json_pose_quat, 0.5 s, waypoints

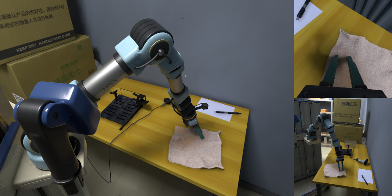R 246 -742 18, -13 -47 -87, -97 24 1, 29. Camera -304 -325 695, 79 -21 -57, -27 -96 -3
{"arm": {"position": [0.246, -0.742, 0.018], "rotation": [0.200, 0.596, -0.763, 0.151], "gripper": 0.029}}

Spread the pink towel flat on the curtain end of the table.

{"arm": {"position": [0.273, -0.776, 0.018], "rotation": [0.198, 0.596, -0.763, 0.152]}}
